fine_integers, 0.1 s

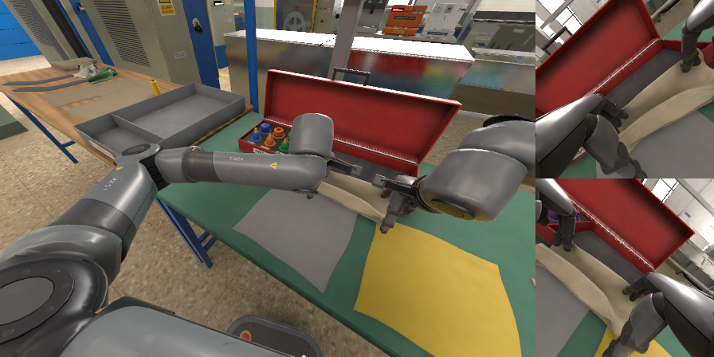R 440 -203 54, 0 0 -100, 96 -29 0, 93, tips 17 -10 122, 28 100 126, 6 98 126, -13 40 66. L 500 -31 51, 0 0 -100, -96 27 0, 84, tips 17 10 122, 28 -93 127, 6 -86 127, -13 -40 66. Base. Head 14 46. Camera 122 22 419, 68 17 -71, 25 -97 0
44003,-20251,5405,-25185,-18770,-61,9262,1677,-1039,12231,2839,9952,12556,560,9792,12639,-1312,4020,6577,49994,-3050,5095,18928,-25073,8,8354,1684,1026,12249,2773,-9306,12714,560,-8649,12709,-1315,-4048,6567,0,0,0,2491,7981

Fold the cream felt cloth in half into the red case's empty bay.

44351,-20376,5302,-25144,-18726,11,9600,1685,-1264,12160,2936,10822,12264,560,11502,12240,-1321,4034,6708,50595,-3090,4923,18908,-25001,-101,9600,1691,1245,12180,2974,-11219,12062,560,-12445,11756,-1332,-4065,6586,0,0,0,2494,7978
